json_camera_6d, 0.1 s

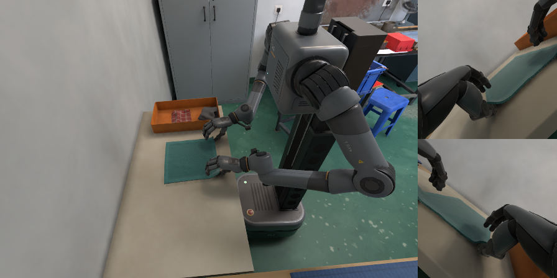R 13 -7 1058, -49 74 45, -81 -21 -54, 42, tips 17 19 123, 26 77 125, 6 77 125, -15 77 121. L 27 142 911, -53 57 63, 84 45 29, 41, tips 17 -19 123, 26 -77 125, 6 -77 124, -15 -77 121. Base. Camera 780, -4 -70 -71
{"right": {"position": [0.013, -0.007, 1.058], "rotation": [0.310, 0.636, -0.706, -0.814, -0.207, -0.543], "gripper": 0.042, "thumb": [0.017, 0.019, 0.123], "index": [0.026, 0.077, 0.125], "middle": [0.006, 0.077, 0.125], "ring": [-0.015, 0.077, 0.121]}, "left": {"position": [0.027, 0.142, 0.911], "rotation": [0.117, -0.687, 0.717, 0.842, 0.451, 0.295], "gripper": 0.041, "thumb": [0.017, -0.019, 0.123], "index": [0.026, -0.077, 0.125], "middle": [0.006, -0.077, 0.124], "ring": [-0.015, -0.077, 0.121]}, "base": [0.000, 0.000, 0.000]}

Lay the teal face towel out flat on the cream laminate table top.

{"right": {"position": [0.014, -0.006, 1.060], "rotation": [0.309, 0.637, -0.706, -0.814, -0.206, -0.543], "gripper": 0.047, "thumb": [0.016, 0.013, 0.124], "index": [0.027, 0.077, 0.125], "middle": [0.006, 0.078, 0.125], "ring": [-0.016, 0.077, 0.121]}, "left": {"position": [0.028, 0.144, 0.913], "rotation": [0.118, -0.688, 0.717, 0.844, 0.450, 0.293], "gripper": 0.050, "thumb": [0.017, -0.010, 0.124], "index": [0.026, -0.077, 0.125], "middle": [0.006, -0.077, 0.124], "ring": [-0.015, -0.076, 0.121]}, "base": [0.000, 0.000, 0.000]}
